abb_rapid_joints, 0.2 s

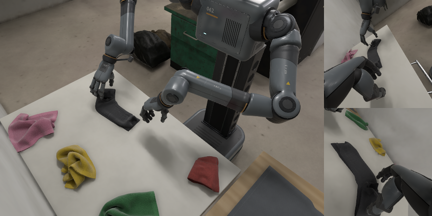R joints 46 90 -78 119 30 -30 57, 554 -310 183, 10 -12 -99, 94 34 6, 79, tips 16 -1 124, 28 94 125, 6 94 125, -17 95 121. L joints 47 43 -51 111 68 -68 -8, 520 8 215, -3 9 -100, -27 96 10, 34, tips 17 -22 124, 26 -73 125, 6 -72 124, -15 -73 121. Torso joints 638. Base. Camera 941 459 953, -47 -47 -74, -71 71 0
T_ROB_R: MoveAbsJ [46.3,90.5,-78.4,119.3,29.8,-30.3,57.0], vmax, fine, tool0;
T_ROB_R: g_MoveTo 78.9;
T_ROB_R: Set_thumb [16.3,-1.3,123.6];
T_ROB_R: Set_index [27.9,94.0,124.7];
T_ROB_R: Set_middle [5.6,94.2,124.7];
T_ROB_R: Set_ring [-16.9,94.6,121.3];
T_ROB_L: MoveAbsJ [46.9,42.7,-51.5,110.7,68.5,-68.5,-8.4], vmax, fine, tool0;
T_ROB_L: g_MoveTo 34.5;
T_ROB_L: Set_thumb [16.9,-21.5,123.6];
T_ROB_L: Set_index [25.9,-72.7,124.6];
T_ROB_L: Set_middle [5.6,-72.3,124.4];
T_ROB_L: Set_ring [-14.9,-72.8,121.4];
Set_torso [638.5];
Set_base [0.0,0.0,0.0];

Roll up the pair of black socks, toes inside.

T_ROB_R: MoveAbsJ [49.6,92.6,-82.1,117.9,40.3,-20.4,44.1], vmax, fine, tool0;
T_ROB_R: g_MoveTo 81.2;
T_ROB_R: Set_thumb [16.4,-1.3,123.6];
T_ROB_R: Set_index [27.8,95.2,124.7];
T_ROB_R: Set_middle [5.6,95.1,124.7];
T_ROB_R: Set_ring [-16.7,94.9,121.3];
T_ROB_L: g_MoveTo 34.4;
T_ROB_L: Set_thumb [16.8,-21.8,123.6];
T_ROB_L: Set_index [26.0,-72.7,124.7];
T_ROB_L: Set_middle [5.6,-72.2,124.5];
T_ROB_L: Set_ring [-15.0,-73.6,121.5];
